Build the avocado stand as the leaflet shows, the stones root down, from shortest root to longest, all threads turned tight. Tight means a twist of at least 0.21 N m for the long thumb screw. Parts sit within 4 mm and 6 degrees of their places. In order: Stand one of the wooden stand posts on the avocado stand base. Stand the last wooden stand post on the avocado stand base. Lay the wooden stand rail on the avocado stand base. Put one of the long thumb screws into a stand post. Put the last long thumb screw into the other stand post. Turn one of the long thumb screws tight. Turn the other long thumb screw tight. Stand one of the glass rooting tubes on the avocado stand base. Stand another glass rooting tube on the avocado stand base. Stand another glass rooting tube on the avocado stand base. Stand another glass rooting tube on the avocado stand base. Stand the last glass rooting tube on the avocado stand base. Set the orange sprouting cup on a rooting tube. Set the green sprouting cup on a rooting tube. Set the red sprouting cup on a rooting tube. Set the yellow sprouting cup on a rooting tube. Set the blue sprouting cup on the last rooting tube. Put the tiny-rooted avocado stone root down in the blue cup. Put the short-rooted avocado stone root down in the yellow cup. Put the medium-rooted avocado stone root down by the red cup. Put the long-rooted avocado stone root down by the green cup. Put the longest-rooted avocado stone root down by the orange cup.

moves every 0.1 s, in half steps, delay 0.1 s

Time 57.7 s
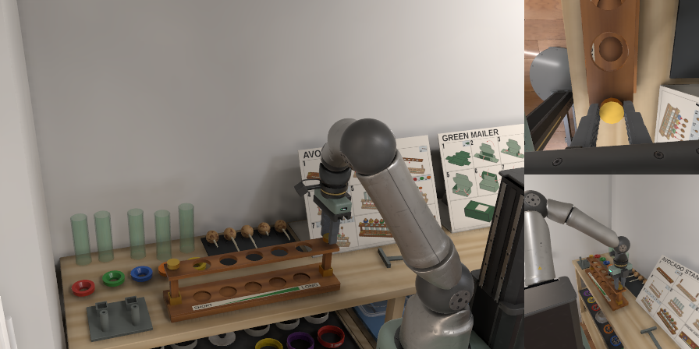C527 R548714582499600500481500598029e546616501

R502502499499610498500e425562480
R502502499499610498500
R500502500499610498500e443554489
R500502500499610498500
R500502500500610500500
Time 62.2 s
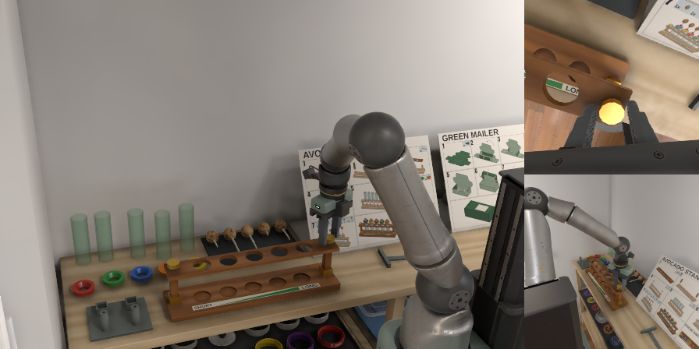C527 R548714582500600500555500583038e556609504

R500500500500392500500e503498501
R500500500500398500500e498500501
R500500500500438500500
R500500500500480500500
hold
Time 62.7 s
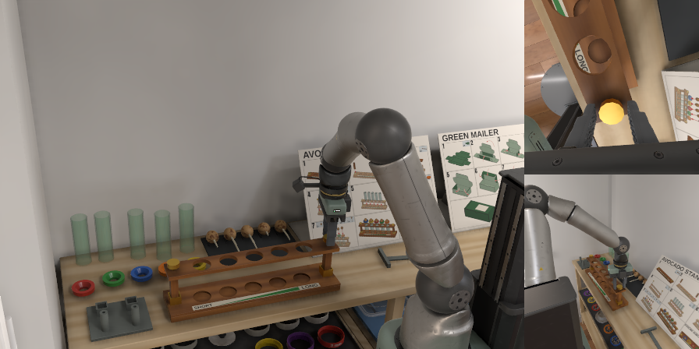C527 R548714582500600500489500599038e557609505

R500500500500500500500
R500500500500492500500e497502499
R500500500500454500500e495502498
R500500500500414500500e497502499
R500500500500396500500e503500501
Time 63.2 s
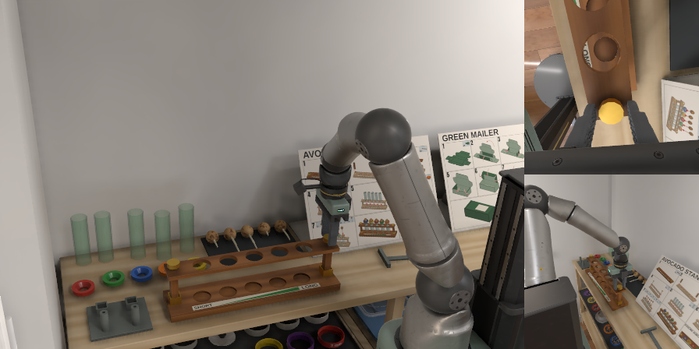C527 R548714582500600500456500590038e557609505

R500500500500392500500e513494506
R500500500500390500500
R500500500500406500485e551476524
R503500501500484500500
R497500499500566500500
